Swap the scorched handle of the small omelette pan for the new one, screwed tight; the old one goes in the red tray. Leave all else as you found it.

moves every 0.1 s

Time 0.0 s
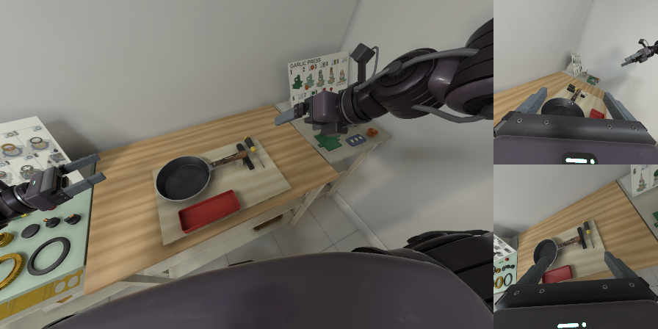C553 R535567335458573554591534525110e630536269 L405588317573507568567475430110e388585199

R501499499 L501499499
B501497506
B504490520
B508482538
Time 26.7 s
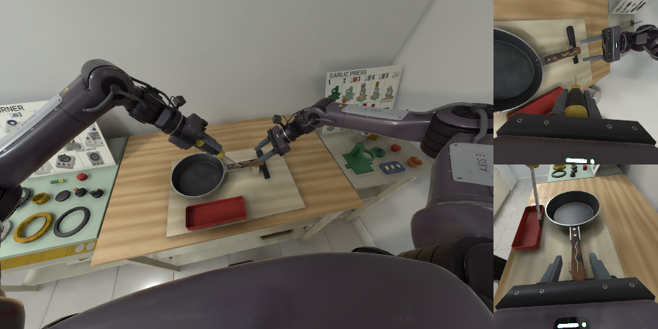C553 R514629360425565485480500598052e604551307 L480597338564577504577437487029e395556278

L514502508503509517500e531461529
L513502507503509516500e534458524
L511501506502508516500e536459520
L510501506503508517500e542462518
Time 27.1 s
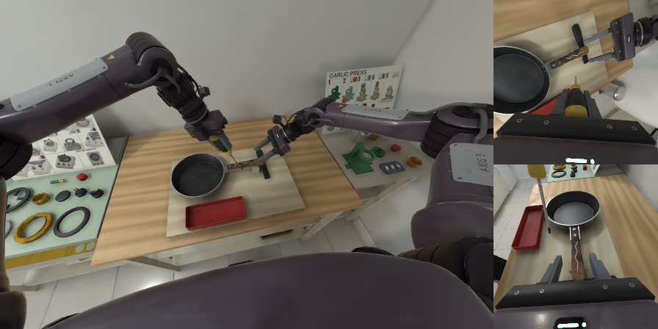C553 R514629360425565485480500598052e604551307 L487599343539592499588462473029e409538288

L510501506503508517500e546462514
L510501506502508516500e550463510
L509500506502509516500e553467506
L508500507503508516500e554473503
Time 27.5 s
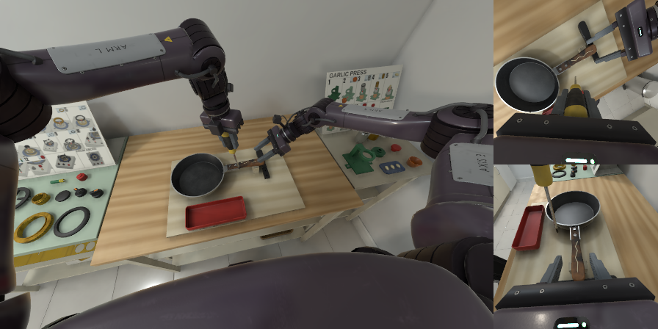C553 R514629360425565485480500598052e604551307 L491600346514599499591486460029e430522293

L506500505502506512500e546482501
L504500503501505508500e534491500
L501499500501503504500
hold
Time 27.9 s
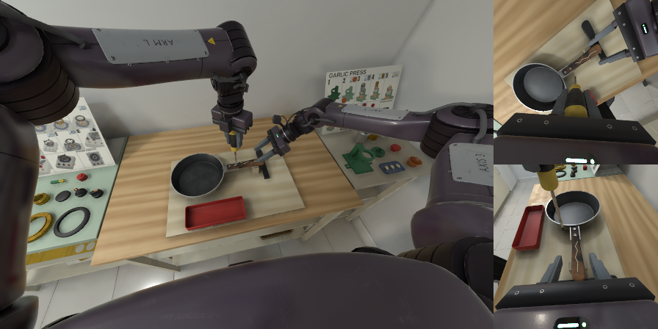C553 R514629360425565485480500598052e603551307 L493600349500600500588500453029e443516293

L499500498
hold
R499501499 L500499498500502500500
R495510498500499501500 L500499498500516501500e510492496
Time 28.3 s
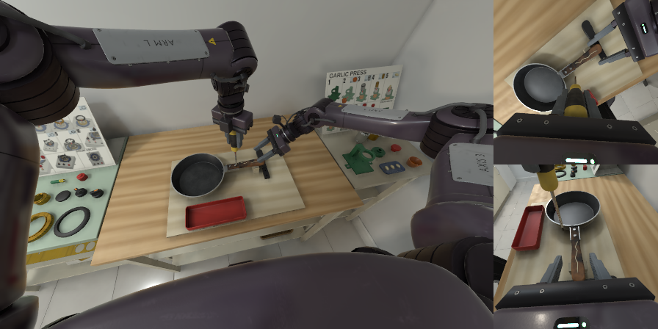C553 R514629360425565485480500598052e603551307 L494600349500600500588500452029e444516293

R489518497500498501500 L499499499500531501500
R483521496 L499499499500538500500
R479519495 L499499498500538499500
R482513495 L498499498500538500500
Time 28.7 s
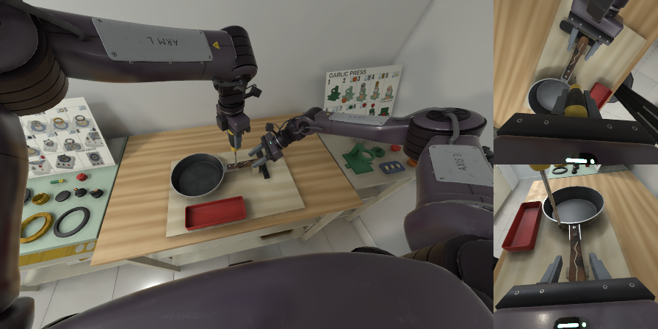C553 R507638359425564483478500598052e598556311 L494600349500600500552500414029e446511290

R489508496 L499498498500538500500
R493505497 L500499498500539500500
R494504498 L500499498500539500500
R496502498 L499499498500538500500
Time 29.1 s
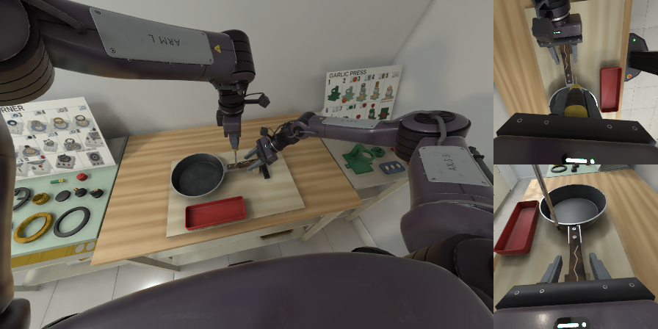C553 R503641358425564483478500598052e596558312 L494600349500600500495500400029e449507288

L498499499500535500500
L498499499500522500500
L499499498
hold
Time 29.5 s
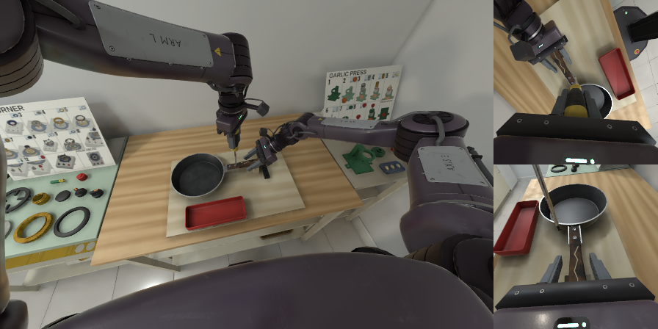C553 R503641358425564483479500598052e596558312 L494600349499600500462500408029e451505286

R499499499500500500460
R499499499500500500460
R499499498500500500460
hold
R500499499500500500460
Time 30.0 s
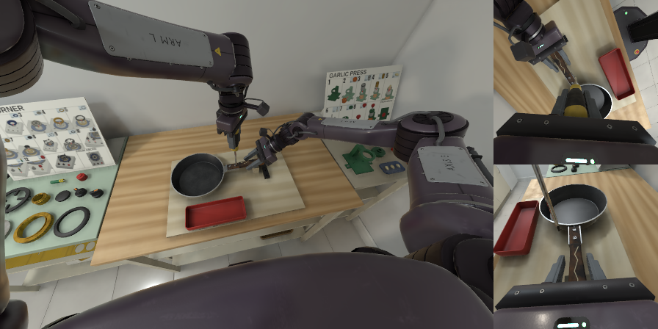C553 R503641358425564483478500598041e596558312 L494600349499600500462500407029e451505286

R500499499500500500466
hold
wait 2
L499499498500501500500
hold
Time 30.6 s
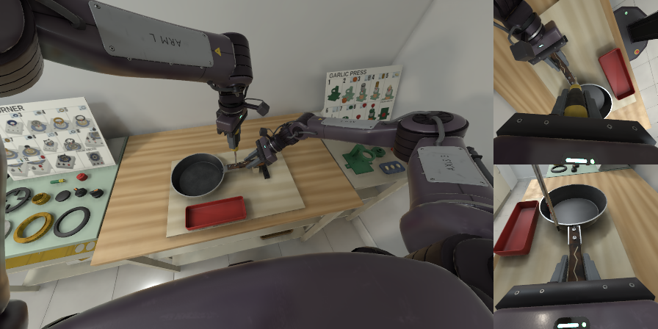C553 R503641358425564483478500598029e596558312 L494600348499600500462500408029e451505286

hold
hold
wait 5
L496504508500500499500e501512508
L494509517e503520513
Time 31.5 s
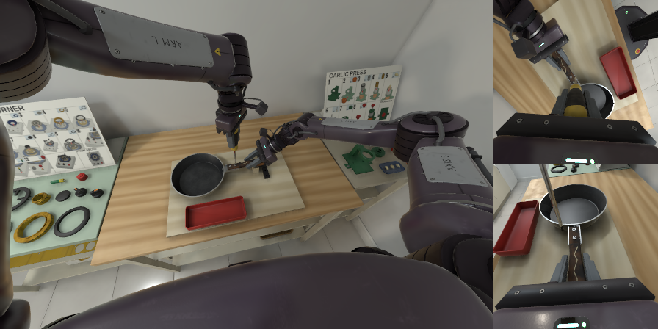C553 R503641358425564484479500598029e596558312 L493601351500600500461500408029e451506287

L494511516e505521513
L496511509e504519511
L498511503
L499509500500496500500
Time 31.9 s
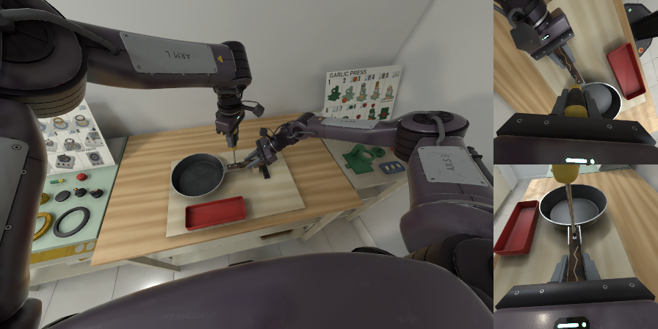C553 R503641358425564483478500598029e596558312 L492606355500600499461500408029e451513291

L499505498500478500500
L498502498500458500500
R499499499 L497502499500449500500
L497502499500448500500
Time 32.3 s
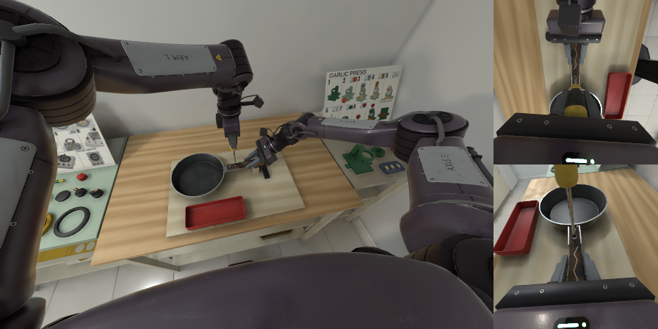C553 R503641358425564483478500598029e596558312 L492607356501600499523499403029e449518294

L498501498500448500500
L498501498501448500500
L498501498500448500500e500507503
L498501498500448500500e503502501
